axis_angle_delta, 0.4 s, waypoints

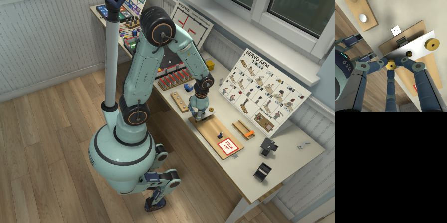R 286 -22 822, 0 1 -100, 60 -80 0, 19, tips 0 -17 147, 15 9 147, -16 8 147. Base. Camera -189 -667 1734, 28 60 -75, 91 -41 2

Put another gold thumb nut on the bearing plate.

position: 0.1 -0.1 -0.1; rotation: 0.00 -0.01 -1.00 54.8; gripper: 0.4; thumb: 0.0 0.6 -0.3; index: -0.8 -0.3 -0.4; middle: 0.8 -0.3 -0.3
base: 0.0 0.0 0.0
